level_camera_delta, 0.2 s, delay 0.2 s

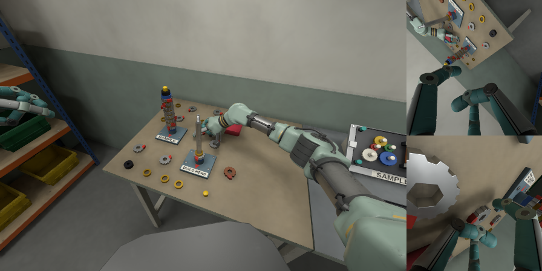R -2 548 600, -59 74 32, -65 -67 36, 65, tips 0 28 102, 41 23 147, -40 23 147. L -403 242 331, 47 70 54, -46 71 -53, 51, tips 0 -29 102, 31 -18 147, -31 -18 147. Base. Head -9 43. Camera 553, 0 68 73, 100 0 0

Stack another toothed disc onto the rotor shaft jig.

R500502500500500500490t500500499i490495500m510495500 L500500500t500500500i501499500m499500500 B500500500
